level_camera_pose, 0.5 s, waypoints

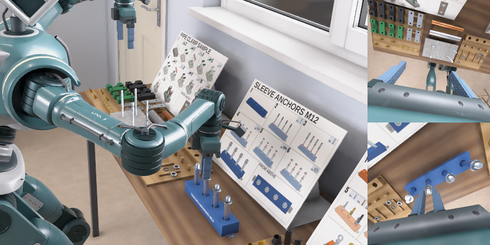R 84 679 1139, -1 100 0, 14 0 -99, 18. L -188 459 1645, 0 100 0, 40 0 -92, 110. Base. Camera 1547, 1 42 91, 100 -4 0
R521670535499600500514500401018 L453615661500600500540500408110 B500500500

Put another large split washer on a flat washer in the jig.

R521672535499600500514500401000
